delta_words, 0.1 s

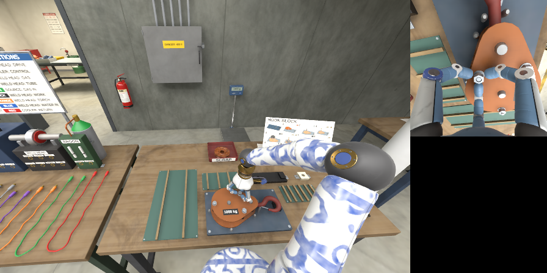R 172 674 424, 0 100 0, -60 0 -80, 24, tips 0 -20 132, 17 10 132, -17 10 132. Base. Camera 743, 0 60 80, 100 0 0

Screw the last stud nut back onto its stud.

R down 1 ccw 30 open 1i500500500m500500500 B500500500
